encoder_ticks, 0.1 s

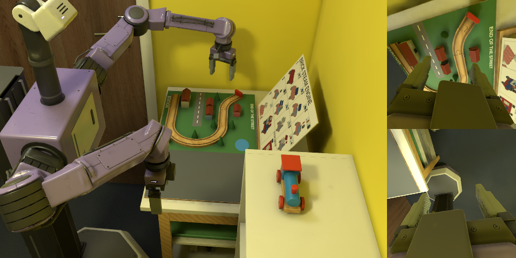R joints 152 48 46 126 -28 -92 85, 383 -182 992, 0 0 -100, 0 -100 0, 94. L joints 134 64 31 70 -38 -96 89, 515 560 910, 0 0 -100, 91 -41 0, 80. Torso joints 670. Base. Camera 562 -923 1882, -9 75 -65, 99 11 -1
3776,2599,2571,3480,1734,1001,3017,94,3576,2777,2399,2844,1618,955,3064,80,670,0,0,2048

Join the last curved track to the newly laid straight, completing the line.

done
